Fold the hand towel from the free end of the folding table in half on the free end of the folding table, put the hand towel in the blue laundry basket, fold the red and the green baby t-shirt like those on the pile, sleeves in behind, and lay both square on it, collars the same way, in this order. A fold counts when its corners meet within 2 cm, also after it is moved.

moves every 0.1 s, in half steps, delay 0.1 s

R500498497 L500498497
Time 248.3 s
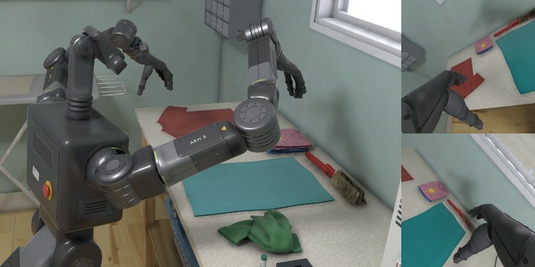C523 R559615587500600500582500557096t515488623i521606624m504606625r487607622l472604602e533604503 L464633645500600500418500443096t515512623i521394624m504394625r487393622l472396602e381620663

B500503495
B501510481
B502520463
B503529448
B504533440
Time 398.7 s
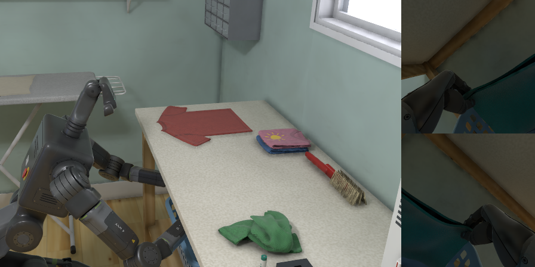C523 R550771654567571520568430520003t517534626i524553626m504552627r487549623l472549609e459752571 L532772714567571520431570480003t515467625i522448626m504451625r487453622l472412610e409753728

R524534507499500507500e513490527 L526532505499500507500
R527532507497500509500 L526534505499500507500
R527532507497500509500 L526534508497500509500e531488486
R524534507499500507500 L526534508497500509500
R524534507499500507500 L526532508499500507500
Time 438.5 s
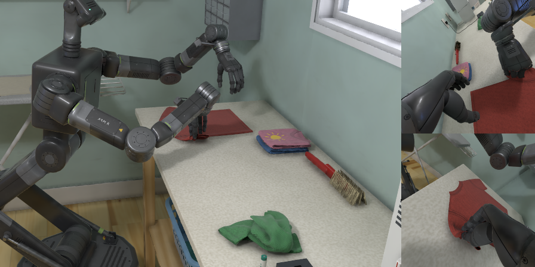C523 R497687677500600501472499596000t514535625i522547625m504549626r487547622l472549609e454667607 L529651711500600500445500584070t515496625i521411625m504411625r488411622l472408608e468652765

R494476511496502499500e511470497 L515520493503512500500
R492474517496504499500e510476507 L515520490504512501500
R490474518496504499500 L517520491504512501500
R489474517496504499500 L517520491504514501500
R489476517496504499500 L515524490504514501500
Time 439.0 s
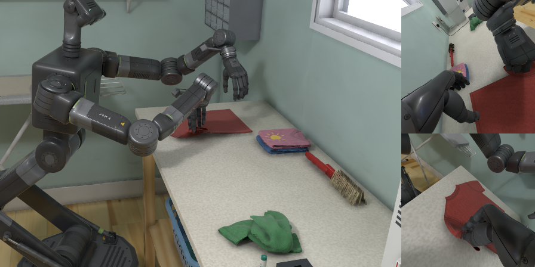C523 R496680681501600497474503596000t514535625i522547625m504549626r487547622l472549609e457660608 L534657709499600503456497590070t515496625i521411625m504411625r488411622l472408608e470651760

R490478518496502499500 L514522491504512501500
R490482521496502499500 L511518491504508501500
R489486523497504500500 L508514491503506500500
R490486524497504500500 L508514491503508500500
R490486524496504499500 L508514491503508500500
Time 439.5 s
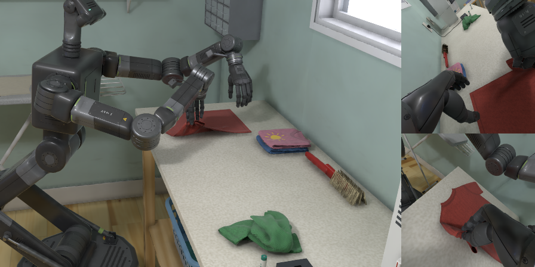C523 R494676686501600494476507597000t514535625i522547625m504549626r487547622l472549609e459658611 L537663707498600506464494593070t515496625i521411625m504411625r488411622l472408608e471650756

R490486524 L508516491503506500500
R489488523499504499500 L508516491503506500500
R488488524497504500500 L508516491503508500500
R490490518 L506512494
R494494509499502499500 L503504497500502500500
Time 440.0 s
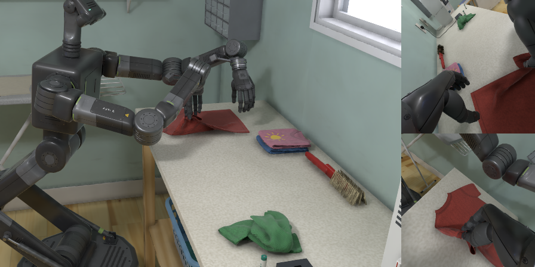C523 R491673692502600491480510597000t514535625i522547625m504549626r487547622l472549609e460655616 L540667706498600508471491595070t515496625i521411625m504411625r488411622l472408608e472648752

L499498499
hold
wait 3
R497496497 L497498497
hold
hold
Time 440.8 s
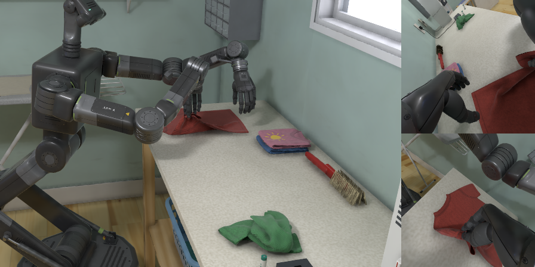C523 R491673693502599490481510598000t514535625i522547625m504549626r487547622l472549609e460655617 L541668705498600508472491595070t515496625i521411625m504411625r488411622l472408608e473648751

hold
R499498499 L498516490496500499500t500498500i500503500m500503500r500502500l500506501
L498536484493500499500t500493500i500509500m500508500r500508500l500511501
L498548482491500497500t500489500i500512500m500512500r500511500l500514501
L501544482491500497500t500489500i500512500m500512500r500511500l500511500
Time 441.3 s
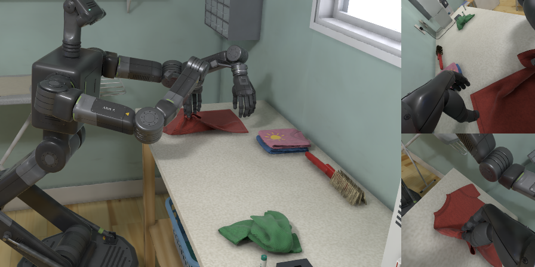C523 R491673693502599490481510598000t514535625i522547625m504549626r487547622l472549609e460654617 L541675703499600504472495596056t515490625i521419625m504419625r488418622l472420609e472653751

L501544482490500496500t500490500i500505500m500507500r500510500l500504500
L500544480491500497500t500492500i500505500m500505500r500506500l500503500
L498538487494500497500t500499500i500502500m500501500
L497528494t501494498i500507499m500504499r500501500
L497522500t500499500i500501500m500501500
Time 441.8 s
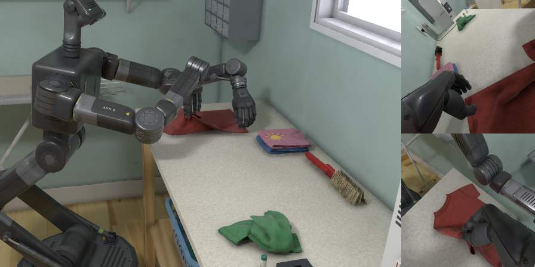C523 R491673693502599490481510598000t514535625i522547625m504549626r487547622l472549609e460654617 L542685699501600498471502596038t515480625i521427625m504427625r488427622l472426609e470660751

L497520500t501493499i500503500m500501500
L499516499t500500501i500499501
L499512499i500499500
L497508497
L496506499
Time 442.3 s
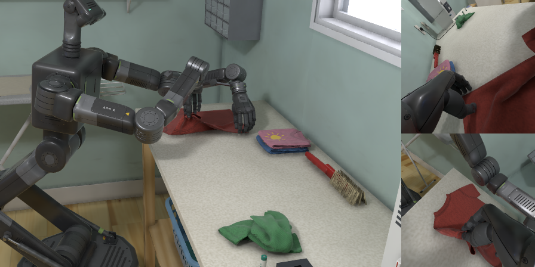C523 R491673693502599490481510598000t514535625i522547625m504549626r487547622l472549609e460654617 L542690700501600498471502596033t515477625i521429625m504429625r488428622l472426610e469663751

L496502499t500501500
L497502500
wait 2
Lt500497500i500502500m500502500r500504500l500503500
Lt500495500i500504500m500504500r500506500l500505500
Li500504500m500504500r500506500
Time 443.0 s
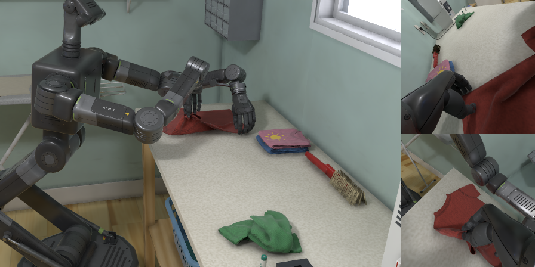C523 R491673693502599490481510598000t514535625i522547625m504549626r487547622l472549609e460655617 L542690700501600499471502596032t515476625i521430625m504430625r488430622l472428610e469663751

Lt500495500i500505500m500504500r500506500l501506500
Lt500495500i500505500m500504500r500506500l501506500
Lt500495500i500505500m500504500r500506499l500506500
Lt500495500i500505500m500504500r500506499l500506500
Lt500494500i500505500m500504500r500506500l500506500
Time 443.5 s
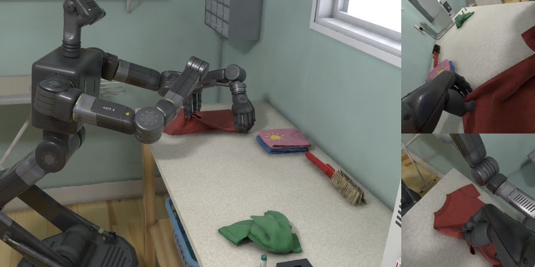C523 R491673693502599490481510598000t514535625i522547625m504549626r487547622l472549609e460654617 L542690700501600499471502596020t515471625i521437625m504436625r488439622l473436610e469663751

Lt500494500i500505500m500504500l500506500
Lt500494499i500505500m500505500r500505500l500506500
Lt500494499i500505500m500505500r500505500l500506500
Lt501494500i500506500m500505500r500505500l500506500
Li500506500m500505500r500505500l500505499
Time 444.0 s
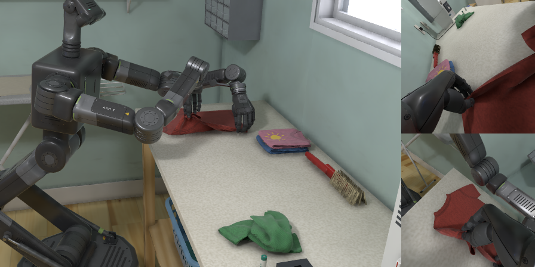C523 R491673693502599490481510598000t514535625i522547625m504549626r487547622l472549609e460654617 L542690700501600499471502596004t514463624i521445626m504443625r488448622l472447610e469663751

Lt501494500i500507499m500505500r500504500
Lt501493499i499507498m500505500
Lt501496499m500506500
Lt501494499i499505499m500503499
Lt501489497i499507498m501503498
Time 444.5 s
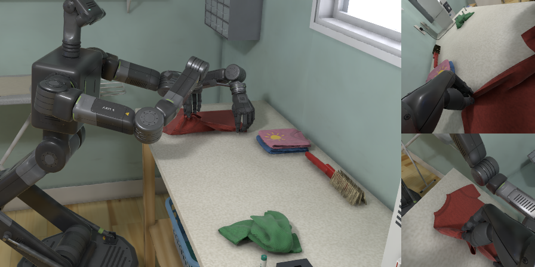C523 R491673693502599490481510598000t514535625i522547625m504549626r487547622l472549609e460654617 L542690699501600498472502596000t514463626i521448626m503448627r488453622l472451609e469663751

Lt502484495i499509497m501504497
Lt502483494i499510496
hold
Lt502484495
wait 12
R496500504497500500500 L499494501496500499500t502480493i499513495m500507497
R496502510496500499500 L500484506490500499500t503478492i498514495
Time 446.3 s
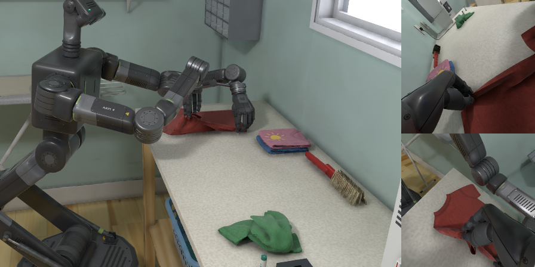C523 R491673693502599490481510598000t514535625i522547625m504549626r487547622l472549609e460654617 L542690700501600498471502596000t514462626i521447626m504447627r488453622l472451609e469663751

R496504516496500499500 L502476510489500497500t503477491m501507496
R493504516496500499500 L500474511487500496500i498515494
R492504514496500499500 L499480516486500494500
R493506513496502499500 L499484518483500495500
R496506513496502499500 L499488518482500496500
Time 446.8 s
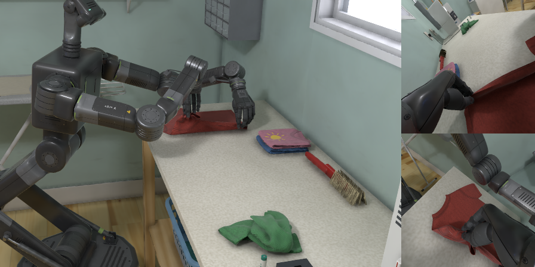C523 R490674697503599485481515597000t514535625i522547625m504549626r487547622l472549609e461654621 L543685702505599487472514595000t514461625i521447627m505447626r488453622l472451609e467665756

R496506513496502499500 L499490518482500496500
R494506514496502499500e503488511 L499490518480500495500
R493506513494502500500e503484508 L499490518480500495500
R493504513496502499500e503482508 L499488518483500495500
R494506511496502499500e503486508 L499490518484500496500
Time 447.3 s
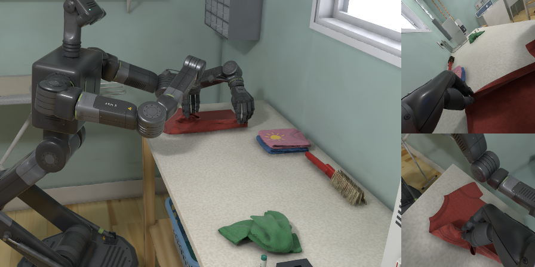C523 R489676701503598481483519597000t514535625i522547625m504549626r487547622l472549609e461651623 L543683707509595472473530591000t514461625i521446627m505447626r488453622l472451609e465669760

Re503490506 L497492511489500497500
R499500501500502500500
hold
hold
hold
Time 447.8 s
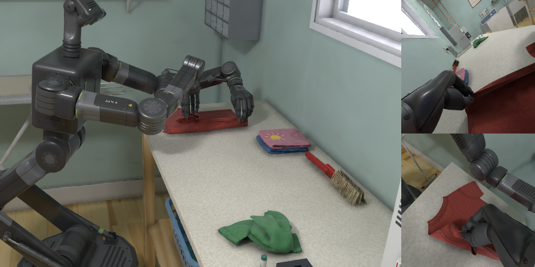C523 R489677702503598479484521597000t514535625i522547625m504549626r487547622l472549609e462650624 L543682709511593464473538589000t514461625i521446627m505447626r488453622l472451609e463671762

hold
L499498499
Le502488510
Le502478524
Le502472533
Le500470531
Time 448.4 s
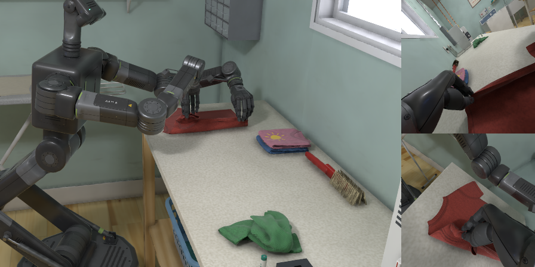C523 R489677702504598480484521597000t514535625i522547625m504549626r487547622l472549609e462649624 L543682709510593464473537589000t514461625i521446627m505447626r488453622l472451609e463669764

Le500468528
Le500466525
Le502468524
Le502466521
Le503466517
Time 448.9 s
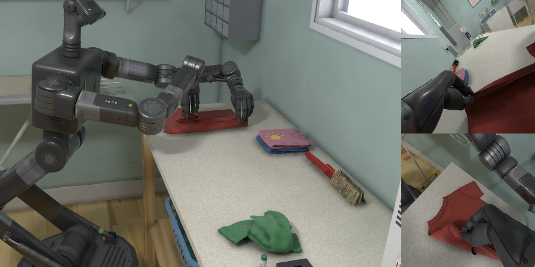C523 R489677702503598480484521597000t514535625i522547625m504549626r487547622l472549609e462650624 L543682709511593464473537589000t514461625i521446627m505447626r488453622l472451609e463661772

Le503464514
Le503468511
hold
hold
hold
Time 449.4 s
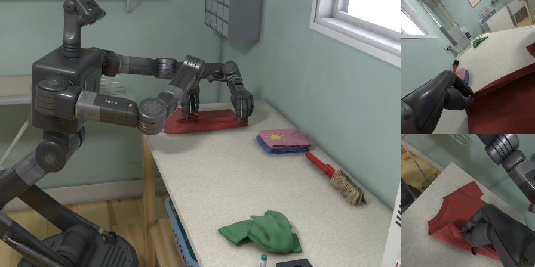C523 R489677702503598480484521597000t514535625i522547625m504549626r487547622l472549609e462650624 L543682709511593464473537589000t514461625i521446627m505447626r488453622l472451609e463653776

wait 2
R494502506497500500500 L497500503493500496500
R493508513493502499500e503486517 L497504509486500494500
R492512520491502497500e503480517 L496506513482500496500
R493512518493502499500e503478517 L496506513482500496500
R492512517493502499500e502482521 L496506513480500495500
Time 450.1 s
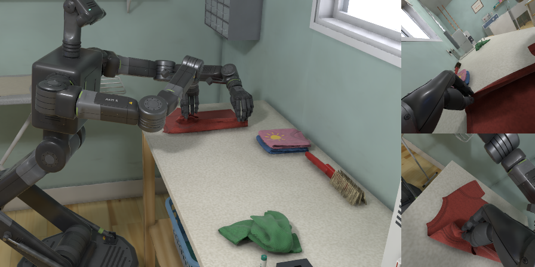C523 R488679705504597476485525596000t514535625i522547625m504549626r487547622l472549609e462647626 L543683710513589457475545586000t514461625i521446627m505447626r488453622l472451609e461656777

R493512516493502499500e502484524 L497506511482500493500
R492514517491500497500e502484527 L496508510482500493500
R492518517490500499500e502484533 L497512509482500496500
R493518518487500499500e499482533 L497514509482500496500
R493516516489500497500e499484533 L496512507483500495500
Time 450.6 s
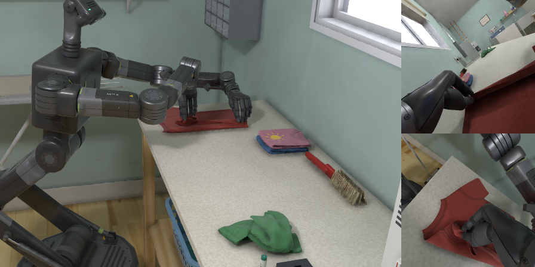C523 R487683709505595468486532594000t514535625i522547625m504549626r487547622l472549609e462643632 L543685713517580442477560577000t514461625i521446627m505447626r488453622l472451609e458664779

R494510509e499492521
L497498500496500499500
hold
R499500496500500500500
R499498499
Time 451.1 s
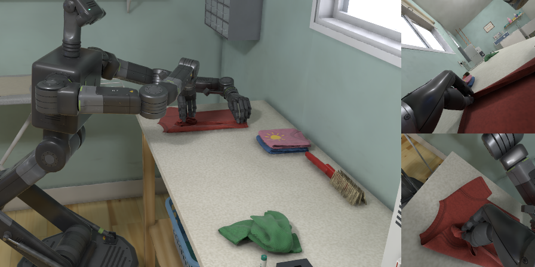C523 R486686711506593463486537592000t514535625i522547625m504549626r487547622l472549609e462641636 L543687714519574436479567571000t514461625i521446627m505447626r488453622l472451609e456667778

hold
hold
R496498501t503518494i498495498m500498498r500503501l499503501
R496500504t502501498i500514503m500511501r499514502l497514502e500488508
R497500506t501481500i500531503m500528501r499530502l498528502e500484508
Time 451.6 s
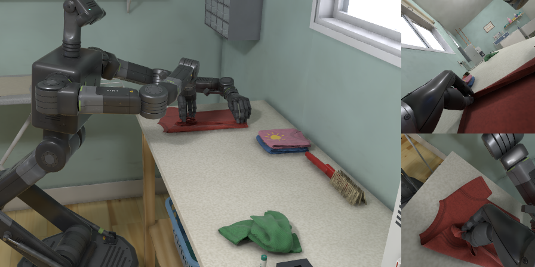C523 R486686712506593463486538592000t514535625i522547625m504549625r487548622l472550610e462641636 L543687714519574436479567571000t514461625i521446627m505447626r488453622l472451609e456667778

R497498506t501473500i500534501m501532501r499530500l500529500e500484508
R497498506i499524497m501520499r501518499e500488508
R496498504m500510498r502508498l502508498e500486508
R496500504m500504499r501506498l502506498e499488510
R496498507e497488509
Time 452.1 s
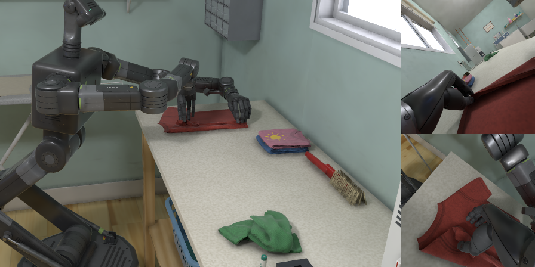C523 R486686714506593463486538592058t515510625i521584625m504583625r487581622l471583610e462636638 L543687714519574436479567571000t514461625i521446627m505447626r488453622l472451609e456667778

R496498507501500501500e497494506
R494500506504500501500
R497500506
R497500506503500500500
R497498506503500500500
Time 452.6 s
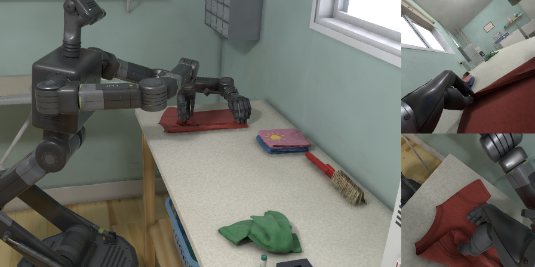C523 R485687716505593465486536592060t515509625i521584625m504584625r487585621l472587609e462636639 L543687714519574436479567571000t514461625i521446627m505447626r488453622l472451609e456667778

R497498506506500500500
R496500507
R496500507504500501500
R496498507504500501500
R496498504
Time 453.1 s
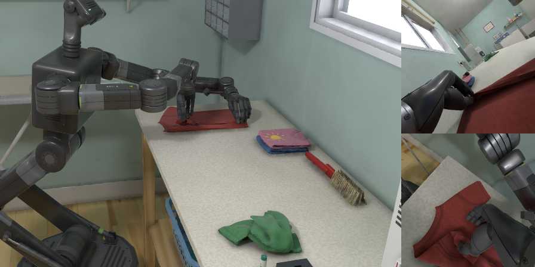C523 R485687718504595468486532594060t515509625i521584625m504584625r487585621l472587609e462637639 L543687714519574436479567571000t514461625i521446627m505447626r488453622l472451609e456667778

R497498503503500500500
hold
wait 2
R497498497
Lt502481493i499513495m500506497r500499500l500498501
L499494499t501493496i500503498m499498498r500493500l499493501
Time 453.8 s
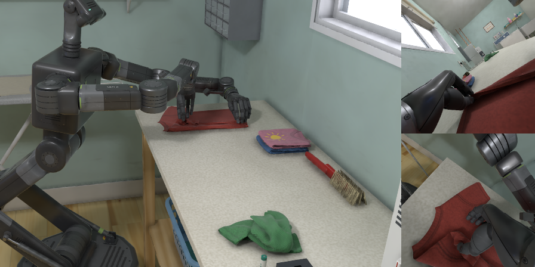C523 R485687719504595469486531594060t515509625i521584625m504584625r487585621l472587609e462637639 L543687714519574436479567571000t514461625i521446627m505447626r488453622l472451609e456667778

L497494500t501507499i500491500m499489499r500484500l499486501
L497492500t501512499i500488500l500485500
Lt501514500i500486499m500490500r500493499l501490500
L497492500t500508500i500494499m500495500r500494500l501493499
Lt500502500i500499499m500498500
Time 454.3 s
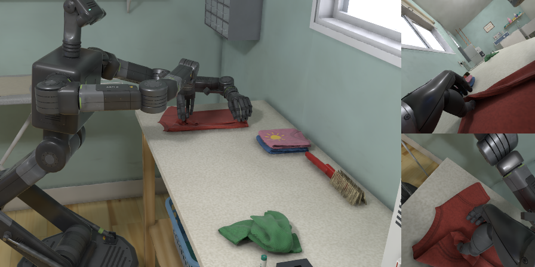C523 R485687719504595469486531594060t515509625i521584625m504584625r487585621l472587609e462637639 L543686714519574436479567571024t515472624i521433626m504434625r488438621l472434610e456667779

L497492500
hold
hold
L497496497
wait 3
R497494497501500499500 L496498504507500501500
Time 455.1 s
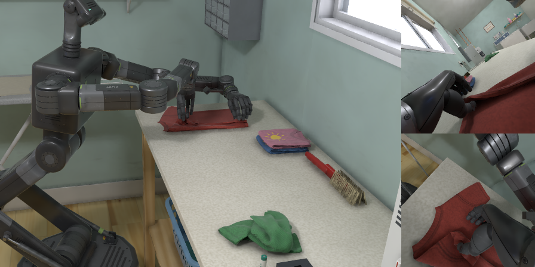C523 R485687719504595469486531594060t515509625i521584625m504584625r487585621l472587609e462637639 L543685715519574436479567571024t515473624i521433625m504433625r488433622l472431609e456667779

R497490497504500499500 L493498510516500504500
R497488497506500500500 L493496513518500504500
R499488499504500501500 L493496513518500504500e506470511
R499490499504500501500 L493500513520500505500
R499488499506500500500e500488492 L493498513520500505500
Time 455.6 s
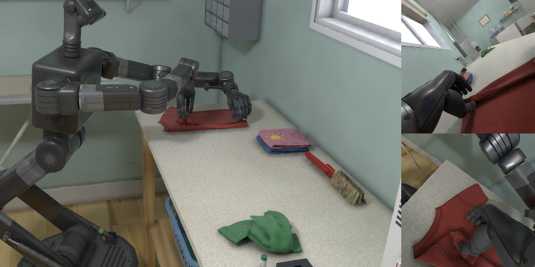C523 R485685719504596472486528595060t515509625i521584625m504584625r487585621l472587609e462637637 L542686718516583446477556579024t515473624i521433625m504433625r488433622l472431609e457661782

R497488497506500500500e501482490 L493498513520500505500
R497486494506500500500e501484490 L494498514518500504500
R498484487510500501500e503494480 L495498517520500505500
R501476476513500501500 L492496520520500505500
R501474470514500503500e502492458 L489498523521500507500
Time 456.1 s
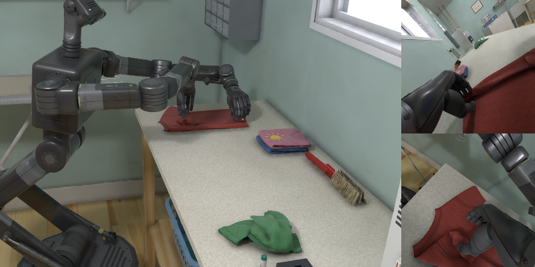C523 R485682718504598479486522597060t515509625i521584625m504584625r487585621l472587609e462634631 L540687723512592462474540588024t515473624i521433625m504433625r488433622l472431609e457655784

R500474472514500503500e500486455 L490498524523500505500
R500472472514500503500e500490458 L490496524523500505500
R500474472514500503500e498500459 L489492523521500507500
R502480463513498501500 L485470513517500505500
R505486455510496501500 L479442502514500503500
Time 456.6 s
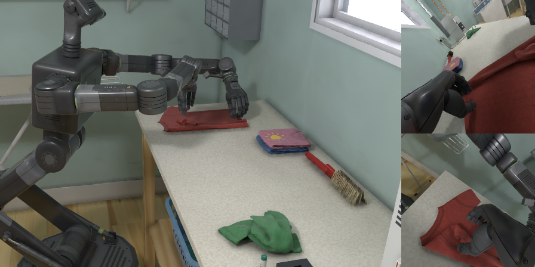C523 R486676711501600491485509598060t515509625i521584625m504584625r487585621l472587609e462633619 L538686730506598480472521594024t515473624i521433625m504433625r488433622l472431609e458649785

R508490449507496501500 L475430497511500503500
R508490449507496501500 L476428496511500503500
R507490450507494501500 L476430496511500503500
R507490453507494501500 L476432496511500503500
R502494469 L484456499
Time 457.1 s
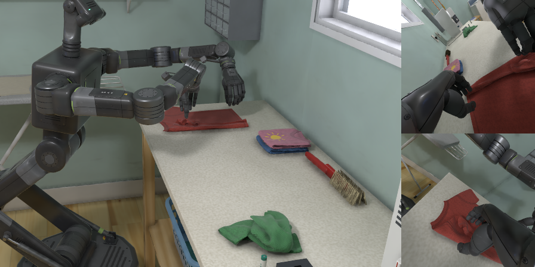C523 R488674699501600499481502598060t515509625i521584625m504584625r487585621l472587609e461636607 L532669730504599490472510595024t515473624i521433625m504433625r488433622l472431609e457640787

L493482499
R499498499500500500500
hold
hold
R497498497
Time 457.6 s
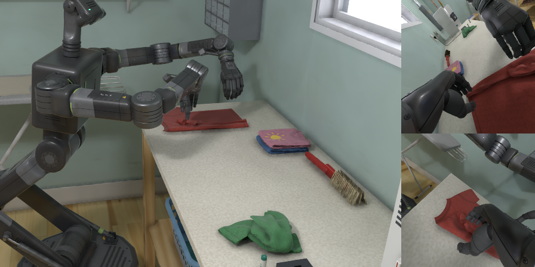C523 R489673696500600500480500598060t515509625i521584625m504584625r487585621l472587609e460637606 L531666730503600492471509595024t515473624i521433625m504433625r488433622l472431609e457639787

hold
L497496494
hold
L497496497
hold
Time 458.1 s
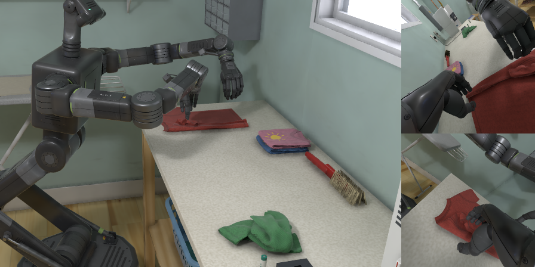C523 R489673696500600500480500598060t515509625i521584625m504584625r487585621l472587609e460637606 L531666730503600492472509595024t515473624i521433625m504433625r488433622l472431609e457639787

hold
R498496487 L507510482507498501500t500506500i500494500m500494500r500494500l500494500e515490481
R503492475 L517524463514496506500t500512500i500488500m500488500r500490500l501490500
R505492466 L522532452517494505500t500512500i500489500m500489500r500490500l501491500
R502492466 L524530453517494505500r500492500l500494500
R501492470e494494480 L522530457518494504500l500496500
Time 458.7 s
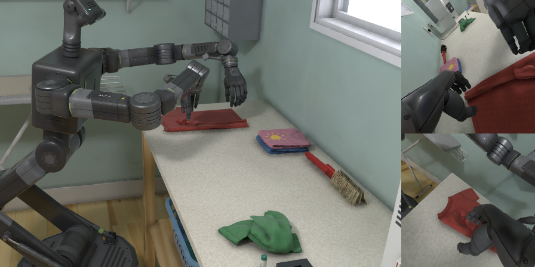C523 R490672691500600500480500598060t515509625i521584625m504584625r487585621l472587609e459637602 L535672722499600503468497595048t515485624i521422625m504422625r488422622l473420609e463637778

R501490470e493492479 L521530456518494504500
R502490469 L521532456517494505500
R504492467 L521528459516494504500
R504494467500502500500 L512520473511496503500
R504494467500504500500 L503512491
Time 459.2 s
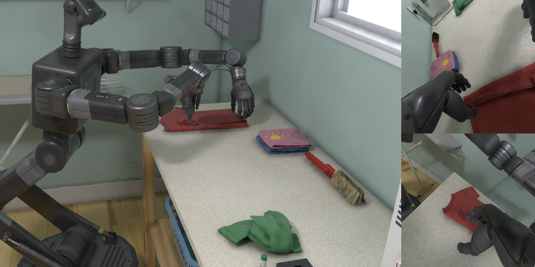C523 R491671683500600500480500598060t515509625i521584625m504584625r487585621l472587609e457636597 L541680713494598516464483592050t515486624i521421625m504421625r488420622l473418609e470636764

R502492469500504500500 L497508500
R502494469500504500500 L494508503
R504494467500504500500 L496508501
R505494469500504500500 L499508501
R505494469500504500500 L497508500
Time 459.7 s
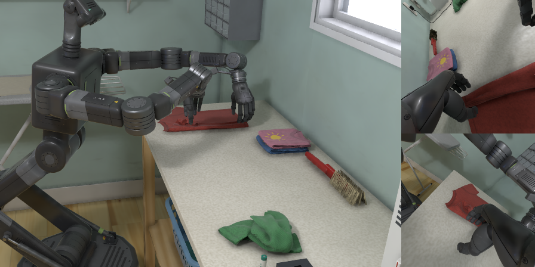C523 R493670676500600500484500599060t515509625i521584625m504584625r487585621l472587609e455636592 L541682713494598517464482592050t515486624i521421625m504421625r488420622l473418609e470637764

R504494467500504500500 L497506500
R504494467500504500500e488494480 L496506501
R504494467500504500500 L497506503
R504492467500504500500 L497508503
R504494470 L497508500
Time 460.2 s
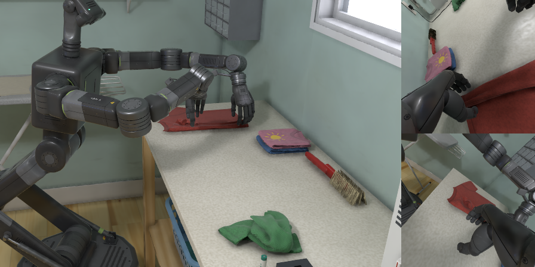C523 R495668667500600500488500599060t515509625i521584625m504584625r487585621l472587609e452636586 L541685714494598517464482592050t515486624i521421625m504421625r488420622l473418609e470639765

R503496480500502500500 L497504500
hold
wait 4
L499498501
hold
hold
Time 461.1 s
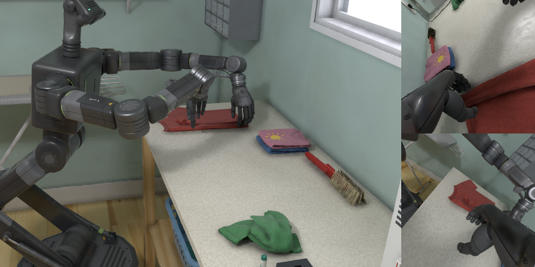C523 R495668664500600500489500599060t515509625i521584625m504584625r487585621l472587609e451636584 L541686714494598517464482592050t515486624i521421625m504421625r488420622l473418609e470639765

hold
L494496506
L494498511
L493498516
L494498514
L493498513
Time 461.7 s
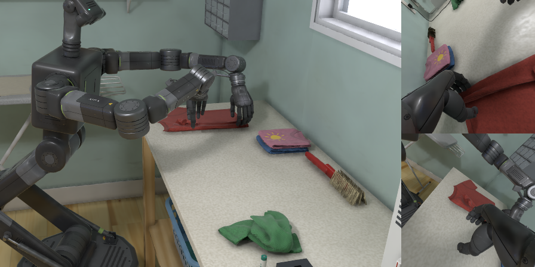C523 R495668664500600500489500599060t515509625i521584625m504584625r487585621l472587609e451636584 L540686717494598517464482592050t515486624i521421625m504421625r488420622l473418609e469640767

L493498513
L493498516
L494498514
hold
L496496501
